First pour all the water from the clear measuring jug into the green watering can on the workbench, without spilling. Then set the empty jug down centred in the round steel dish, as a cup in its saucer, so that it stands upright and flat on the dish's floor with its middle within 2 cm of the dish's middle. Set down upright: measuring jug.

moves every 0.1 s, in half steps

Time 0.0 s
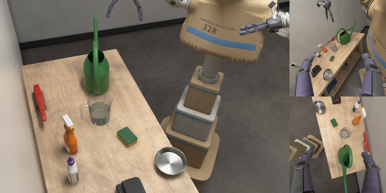C546 R490666535496596471402491485126t500426646i500574647e547601572 L616658511413546514534537586126t500575646i500426647e717658484

R501498502 L501498504
R496500501499502502500
R484504498497504503500
R469510494496510507500
R450516487493516513500 L499498502
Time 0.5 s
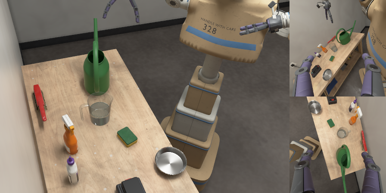C546 R485668533490595469401487491126t500426646i500574647e546602570 L616658511413546514534537586126t500575646i500426647e717658484

R430522482489522518500
R415530476488526524500
R406534473484526529500
R400534470481526534500
R398534471479524540500e486538449
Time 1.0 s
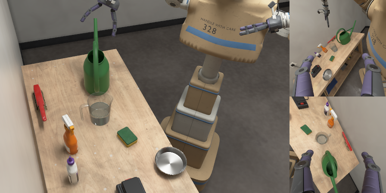C546 R459677524460583462408464517126t500426646i500574647e542610558 L616658511413546514534537586126t500575646i500426647e717658484

R400532472478520544500e484544450
R402532470475516547500e482554444
R404532471474510553500e474566440
R410530472475504557500e468578442
R416530474476498560500e461592444
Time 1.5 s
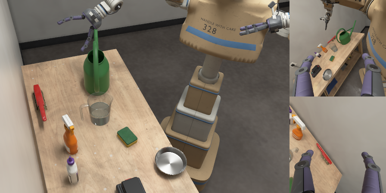C546 R432685515425547452435433536126t500426646i500574647e535625544 L616658511413546514534537586126t500575646i500426647e717658484

R428524475480490561500e452598454
R438522476484482562500e440600468
R452522477491474560500
R466520481500470556500
R477520484509466552500
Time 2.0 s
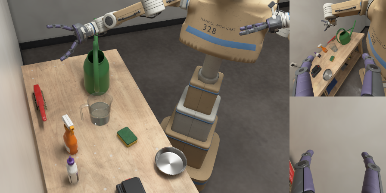C546 R418690508425502433469410532126t500426646i500574647e520649538 L616658511413546514534537586126t500575646i500426647e717658484

R489518487518462548500
R503520488528462542500
R516522488537464534500
R528526487544468528500
R539530485550472523500
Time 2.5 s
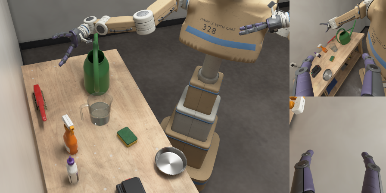C546 R421697503451508413496400493126t500426646i500574647e513673539 L615658511413547514534537586126t500575646i500426647e717658484

R547534487555478520500
R555540486558482517500
R562546485560490516500
R568550485562496514500
R572552484559502513500
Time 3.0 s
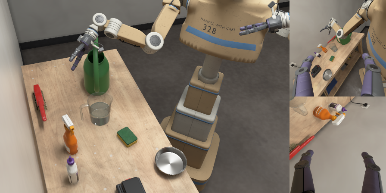C546 R435710500457546422511418445126t500426646i500574647e525703541 L616658511413547514534537586126t500575646i500426647e717658484

R572554484550506513500
R571556483547508516500
R569556483543510517500
R571560483541512517500e413520612
R570560485537514516500e403476580
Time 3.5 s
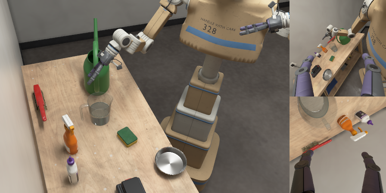C546 R457729495440568457513455411126t500426646i500574647e515724571 L616658511413546514534537586126t500575646i500426647e717658484

R567564489535516517500e415448534
R565562488532518519500e446442486
R567564489532520521500
R571566488533522525500
R567562489528522528500
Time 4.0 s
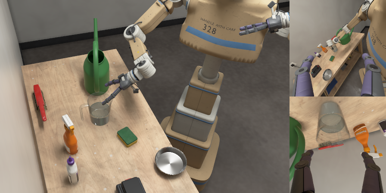C546 R475749493421561492500486401126t500426646i500574647e504711566 L616658511413546514534537586126t500575646i500426647e717658484

R563558489524522527500
R556550492521518524500
R545538493516514519500
R528524497509508513500
R516516500506506508500
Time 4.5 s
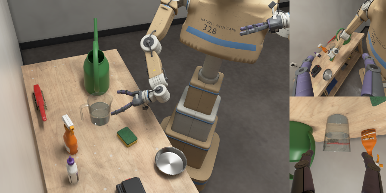C546 R486760491411544511487499401126t500426646i500574647e524711548 L616658510413546514534537586126t500575646i500426647e717658484

R506506502
hold
R499496504
hold
R498498506
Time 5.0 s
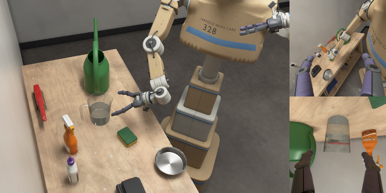C546 R487760490411544512486500401126t500426646i500574647e528711546 L616658511413546514534537586126t500575646i500426647e717658484

R499508504e502508499 L499506504e495514497
R499524504e501524498 L499524504e489532493
R499538504e502538499 L499540504e489548493
R499546504e507544498 L499546504e491554494
R501546502e509544496 L499548504e493554496
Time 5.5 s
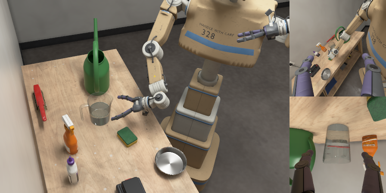C546 R487769491411544513486500401126t500426646i500574647e528719546 L616666510413546514534537587126t500575646i500426647e715667483

R501538502e503540497 L499540504e493546496
R499526504e494536498 L499528504e491538496
R497510503e496518499 L498510506e493520496
Le493506496
hold
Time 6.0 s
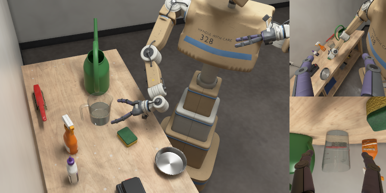C546 R487775490411544512486500401126t500426646i500574647e526726546 L616672511413546514534537586126t500575646i500426647e714675483

hold
R501498504
R498498506
R488504507
R475510508
R458518512500502500500
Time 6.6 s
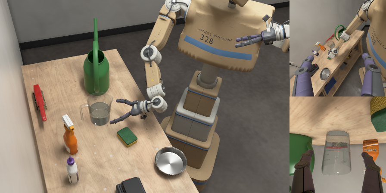C546 R484777491411544513486500401126t500426646i500574647e526726547 L616673511413546514534537586126t500575646i500426647e714675482

R442524516
R440522517500502500500
R445514514
R449508512
R454504511
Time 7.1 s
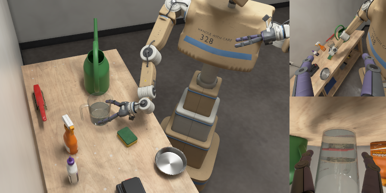C546 R471782494411543515484501401126t500426646i500574647e526726546 L616672511413546514534537586126t500575646i500426647e714675483

R466500510
R479498509
R490496508
hold
hold
Ri500495500
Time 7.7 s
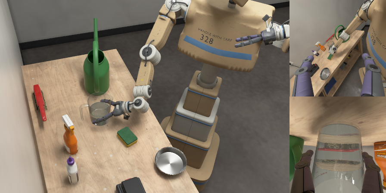C546 R464783495411544514485500401126t500425646i500571647e525725547 L616673511413546514534537586126t500575646i500426647e714675483

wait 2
Ri500496500
Ri500496500
Ri500496500
Ri500496500
Ri500496500
Ri500496500
Ri500496500
Rt500502500i500501500
Rt500514504i500483502
Rt500526506i500464500
